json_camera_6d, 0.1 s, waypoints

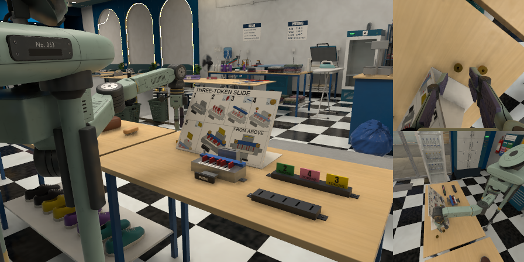R -86 -27 1377, 2 97 26, 11 -26 96, 44. Base. Camera 415, -3 -97 -26
{"arm": {"position": [-0.086, -0.027, 1.377], "rotation": [-0.994, -0.007, 0.110, 0.108, -0.256, 0.961], "gripper": 0.044}, "base": [0.000, 0.000, 0.000]}

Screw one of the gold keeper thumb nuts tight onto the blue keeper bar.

{"arm": {"position": [-0.084, 0.009, 1.386], "rotation": [-0.995, 0.004, 0.101, 0.096, -0.256, 0.962], "gripper": 0.044}, "base": [0.000, 0.000, 0.000]}
